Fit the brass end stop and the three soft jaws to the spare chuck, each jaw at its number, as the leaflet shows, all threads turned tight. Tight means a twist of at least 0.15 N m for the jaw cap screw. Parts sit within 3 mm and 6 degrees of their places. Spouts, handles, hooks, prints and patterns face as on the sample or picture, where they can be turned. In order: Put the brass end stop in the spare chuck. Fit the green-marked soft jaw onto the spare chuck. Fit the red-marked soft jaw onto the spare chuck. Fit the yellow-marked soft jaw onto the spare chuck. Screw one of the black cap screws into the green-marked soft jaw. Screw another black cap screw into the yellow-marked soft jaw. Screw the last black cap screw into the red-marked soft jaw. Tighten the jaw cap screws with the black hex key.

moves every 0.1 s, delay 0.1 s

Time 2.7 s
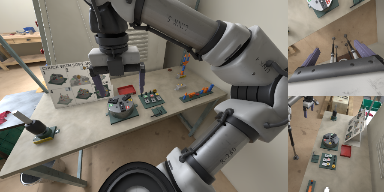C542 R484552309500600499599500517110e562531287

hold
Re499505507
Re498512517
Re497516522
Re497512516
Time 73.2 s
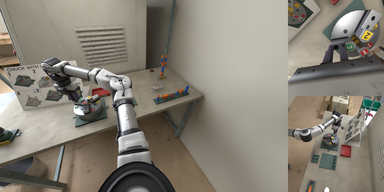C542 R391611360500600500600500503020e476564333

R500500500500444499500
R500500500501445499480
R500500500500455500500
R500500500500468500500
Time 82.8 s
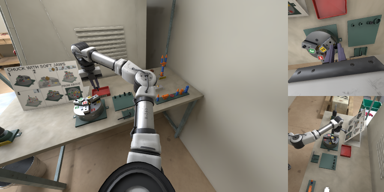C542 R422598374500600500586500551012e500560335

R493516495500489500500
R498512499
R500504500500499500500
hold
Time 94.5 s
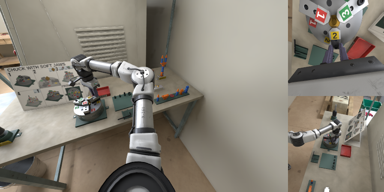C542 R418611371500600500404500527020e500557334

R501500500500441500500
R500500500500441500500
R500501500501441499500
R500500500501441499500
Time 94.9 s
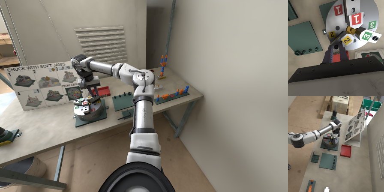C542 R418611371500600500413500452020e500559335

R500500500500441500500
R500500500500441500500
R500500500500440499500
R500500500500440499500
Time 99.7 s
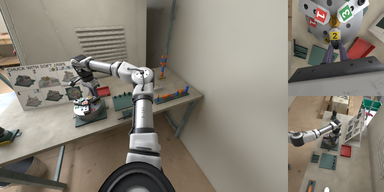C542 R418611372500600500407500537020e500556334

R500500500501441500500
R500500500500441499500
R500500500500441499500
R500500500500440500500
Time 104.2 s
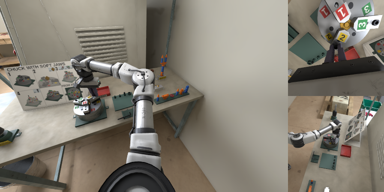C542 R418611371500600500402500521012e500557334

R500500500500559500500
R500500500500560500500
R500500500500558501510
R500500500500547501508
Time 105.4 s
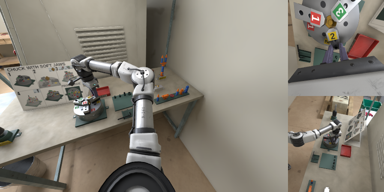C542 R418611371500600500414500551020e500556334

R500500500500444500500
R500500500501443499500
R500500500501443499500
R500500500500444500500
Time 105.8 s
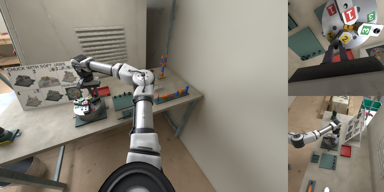C542 R418611371500600500405501469020e500559334

R500500500500444500500
R500500500500443499500
R500500500500443499500
R500500500500444500500
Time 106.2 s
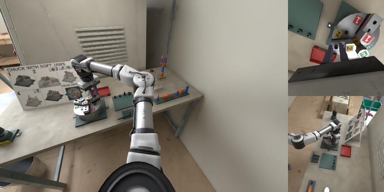C542 R418611371501600500460500408020e500561335

R500500500500444500500
R500500500500443500500
R500501500500443500500
R500501500500444499500
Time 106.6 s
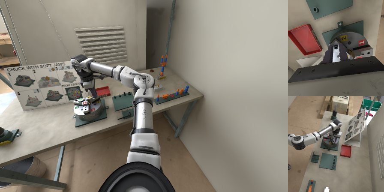C542 R418611371500600500543500410020e500563335

R500500500501444499500
R500499500500444500500
R501500500500443500500
R500500500500443499500
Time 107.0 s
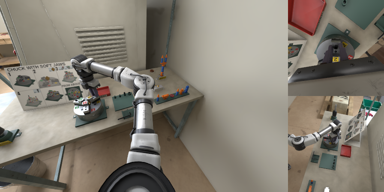C542 R418611372500600500596500472020e500565336

R500500500500444499500
R499500500500444500500
R500501500500445500480
R500500500500455500500
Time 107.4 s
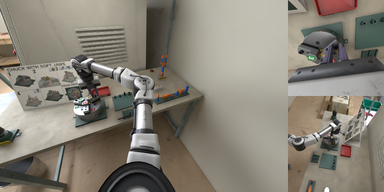C542 R418611371500600500579500561020e500567336

R500500500500468500500
R500500500501483500500
hold
R500500500500499500500
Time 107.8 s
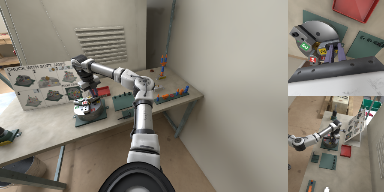C542 R418611371500600500557500582012e500567336

hold
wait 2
R500500500500513500500e498503501
R500500500500527500500
R500500500500541500500
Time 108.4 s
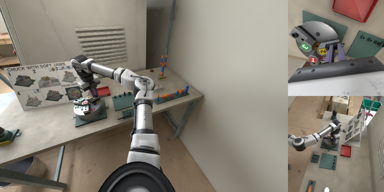C542 R418611371500600500563500578012e500568336

R500500500500552500500
R500500500500557500500
R500500500500558501500
R500500500500558501500
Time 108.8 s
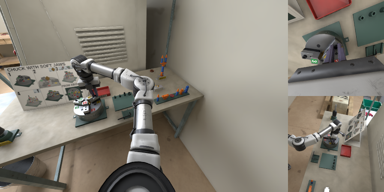C542 R418611371501600500599499517012e499567336

R501500500500558501500
R501500500500558501500
R501500500500558501500
R501499500499558501500
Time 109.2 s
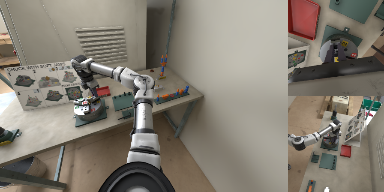C542 R418612371500600500569500428012e500565336

R501499500499559500500
R501499500500559500500
R501499500500558500500
R501499500500558500500
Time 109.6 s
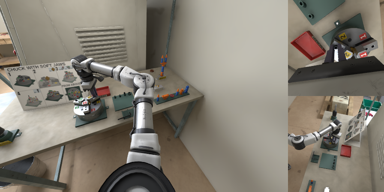C542 R418612371500600500499500400012e500563335

R501499500500558500500
R501499500500558500500
R501499500500559500500
R501499500500559501500e500498500
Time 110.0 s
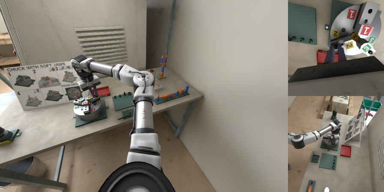C542 R418612371500600500423500436012e500560335

R500499500500558501500
R500499500499558501500
R500499500499558500500
R500499500500558500500
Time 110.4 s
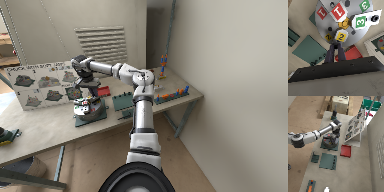C542 R418612371500600500402500519012e500558334

R500499500500558500500
R500499500500559500500
R500500500500495500500
hold
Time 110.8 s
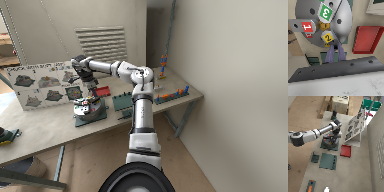C542 R418612372501600500451500587012e499555333

hold
hold
hold
R500500500500500500510
R500500500500500500508
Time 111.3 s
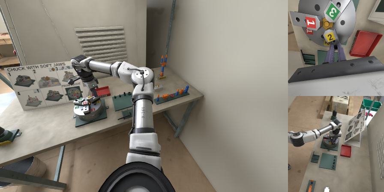C542 R418612372500600500430500571012e500556334

hold
hold
hold
R500493500
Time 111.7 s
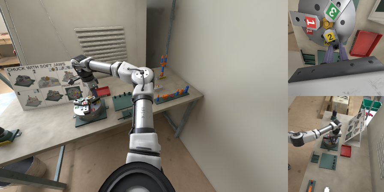C542 R418612372500600500430500571020e500556334

R501483500500499500500
R508479505500488500500
R517481512500473500504
R525489517500461500500
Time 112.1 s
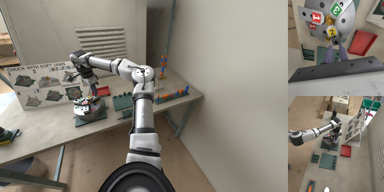C542 R420605373500600500421500562020e500554333

R530498520501454499500
R531505521501451499500
R530509520500450499500
R530511520500450499500
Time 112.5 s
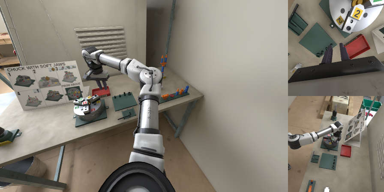C542 R434605383500600500401500488024e509557333

R530512520500450500500
R530513520500450500500
R530513520501450499500
R529512520501450499500
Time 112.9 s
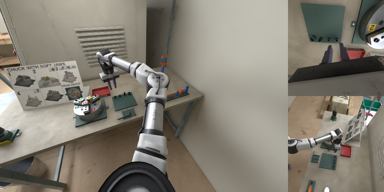C542 R446610390500600500429500430024e514561333

R529512520500450499500
R526516517500456500500
R522520514500464500500
R514521509500476499500
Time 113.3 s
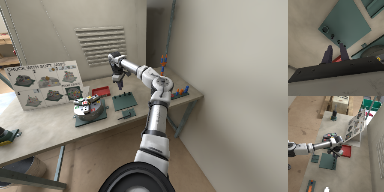C542 R457616398500600500489500401024e519566333

R505521504500489499500
R501514501
hold
R500500500
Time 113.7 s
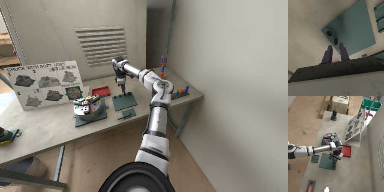C542 R460623400500600500505500400024e521570333

hold
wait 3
R500506500500500501500
R501512501
R501515501
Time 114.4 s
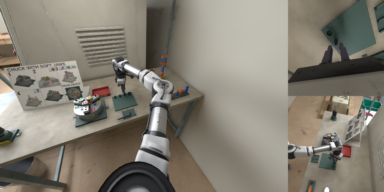C542 R460625400500600500505500400024e521572334

R500514500500500500476
hold
R500503500
hold
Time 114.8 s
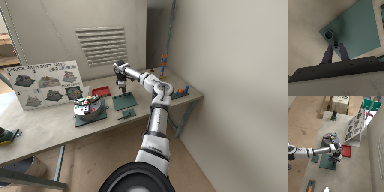C542 R460629400499600500505500400024e522573334

R500500500
hold
R500498500
R500491500
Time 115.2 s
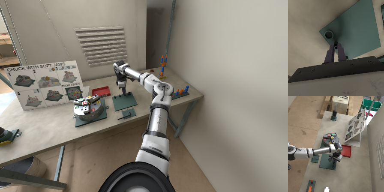C542 R460630400499600500505500400012e522573334

R500483500
R500476499500499500500
R498472497500496500500
R490472488500484500500
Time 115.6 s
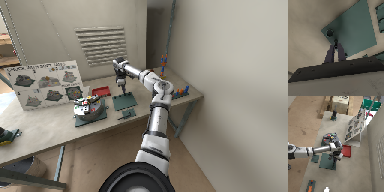C542 R460621400499600500506500400012e521568333

R483476478500471500500
R477478472500461500500
R475478468500456499500
R473477466500454499500e497494499
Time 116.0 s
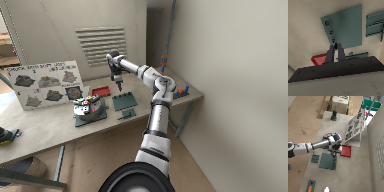C542 R452611390499600500550501414012e521564332

R473478466500454500500
R473480467500454500500
R473481466500454499500
R472484465500454499500e488484499
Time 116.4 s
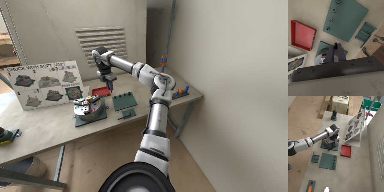C542 R441601375499600501594501466012e518561333

R472489465500454500500e488485499
R471494464500454500500
R470498463500453500500
R470500463500454499500
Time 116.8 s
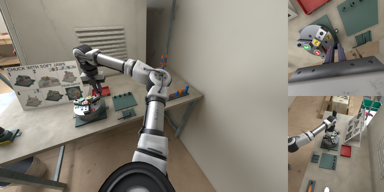C542 R430597362499600501596500527012e514557333

R471500463500456499500
R475503468500461500500
R480507475500469500500
R488513486500482500500
